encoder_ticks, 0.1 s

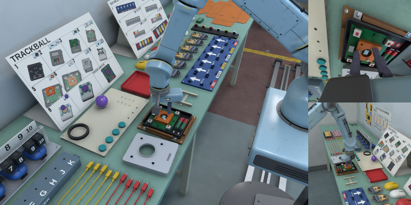R joints -16 48 -1 113 -4 22 67, 510 118 49, 0 -1 -100, -86 -51 1, 29. Torso joints 580. Camera 218 754 680, 34 -68 -65, -90 -44 0
1868,2594,2033,3335,2006,2302,2810,29,580

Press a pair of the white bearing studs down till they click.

1872,2612,2037,3336,2013,2277,2814,29,578
